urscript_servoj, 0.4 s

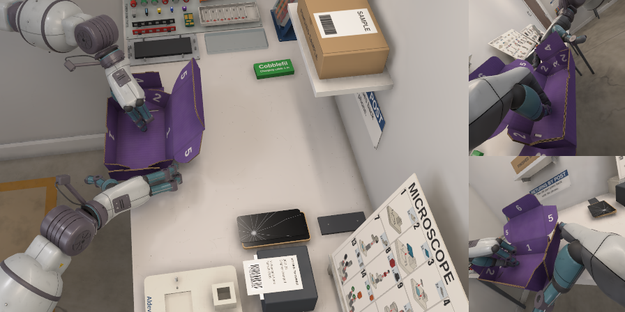R joints 66 38 -39 111 51 -43 68, 767 -11 45, 6 84 -53, 100 -4 4, 119, tips 21 -44 130, 30 160 130, 6 160 132. L joints 83 49 -48 101 82 -55 -32, 791 160 25, 23 -12 -96, -39 90 -21, 0, tips 20 -50 153, 25 -67 156, 9 -54 93. Torso joints 327. Base. Camera 893 -789 1132, 9 59 -81, 99 -15 0
servoj([1.1572, 0.6647, -0.6724, 1.9337, 0.8823, -0.7425, 1.1934]) # right
rq_move(0) # right
set_thumb([0.021, -0.044, 0.130]) # right
set_index([0.030, 0.160, 0.130]) # right
set_middle([0.006, 0.160, 0.132]) # right
servoj([1.4549, 0.8486, -0.8376, 1.7630, 1.4231, -0.9652, -0.5540]) # left
rq_move(255) # left
set_thumb([0.020, -0.050, 0.153]) # left
set_index([0.025, -0.067, 0.156]) # left
set_middle([0.009, -0.054, 0.093]) # left
set_torso([0.327])
set_base([0.000, 0.000, 0.0000])

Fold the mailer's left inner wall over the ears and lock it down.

servoj([1.1614, 0.6629, -0.6749, 1.9248, 0.8883, -0.7403, 1.1868]) # right
set_thumb([0.022, -0.044, 0.131]) # right
set_index([0.030, 0.160, 0.131]) # right
set_middle([0.006, 0.160, 0.131]) # right
servoj([1.4421, 0.8423, -0.8411, 1.7516, 1.4244, -0.9501, -0.5700]) # left
set_thumb([0.025, -0.076, 0.142]) # left
set_index([0.030, -0.037, 0.142]) # left
set_middle([0.009, -0.054, 0.089]) # left
set_base([0.000, 0.000, -0.0005])
